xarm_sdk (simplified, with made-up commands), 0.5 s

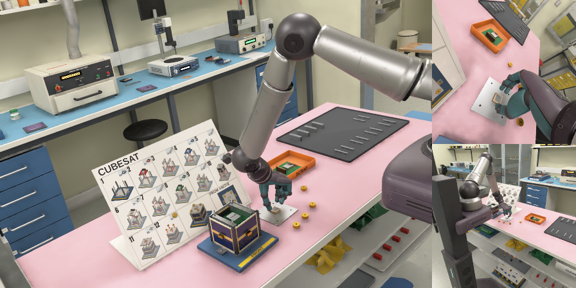R 518 93 898, -1 0 -100, 7 -100 0, 33, tips 15 23 124, 23 71 125, 6 70 125, -10 40 66, -21 39 60. Base. Camera -223 833 1585, 73 -55 -41, -64 -75 -14
arm.set_servo_cartesian([518.2, 92.7, 897.8, -179.9, 0.3, 4.2])
arm.set_gripper_position(289)
arm.move_thumb(15.1, 22.7, 124.4)
arm.move_index(23.5, 70.6, 125.3)
arm.move_middle(6.2, 70.0, 125.0)
arm.move_ring(-10.0, 40.3, 65.7)
arm.move_little(-21.2, 39.3, 59.6)
base.move(0.0, 0.0, 0.0)

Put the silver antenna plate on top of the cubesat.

arm.set_servo_cartesian([518.3, 93.0, 879.0, -179.8, 0.2, 4.3])
arm.set_gripper_position(288)
arm.move_thumb(14.8, 22.8, 123.7)
arm.move_index(23.5, 70.6, 125.2)
arm.move_middle(6.1, 70.5, 125.0)
arm.move_ring(-10.0, 40.3, 65.8)
arm.move_little(-21.3, 39.3, 59.3)
base.move(0.1, 0.0, 0.0)
